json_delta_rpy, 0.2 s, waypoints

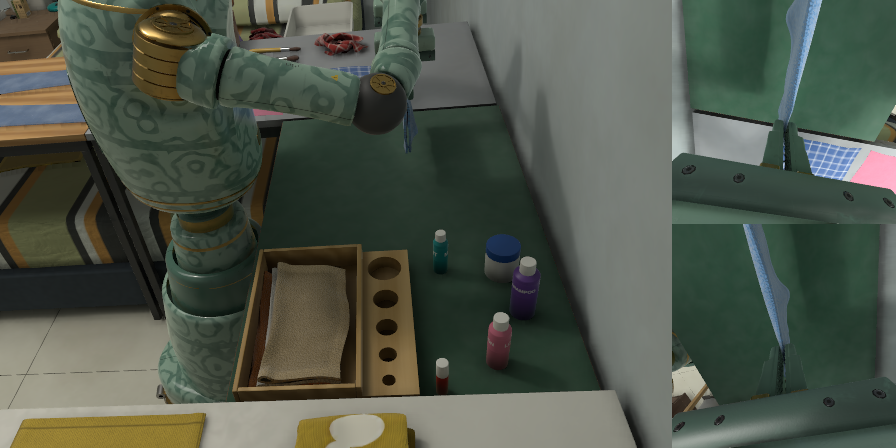R 461 -35 969, 0 0 -100, 99 -16 0, 6. L 490 164 963, -1 1 -100, -99 17 1, 4. Base. Camera 259 -1116 1537, 2 78 -63, 99 -11 -10

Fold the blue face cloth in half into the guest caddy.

{"right": {"position": {"x": 1.0, "y": 0.2, "z": -0.2}, "rotation": {"roll": 0.1, "pitch": 0.0, "yaw": -0.7}, "grip": 0.07}, "left": {"position": {"x": 0.1, "y": 0.2, "z": 0.0}, "rotation": {"roll": 0.1, "pitch": -0.1, "yaw": 0.0}, "grip": 0.01}, "base": {"forward": -0.3, "left": -0.4, "turn_left": 0.0}}
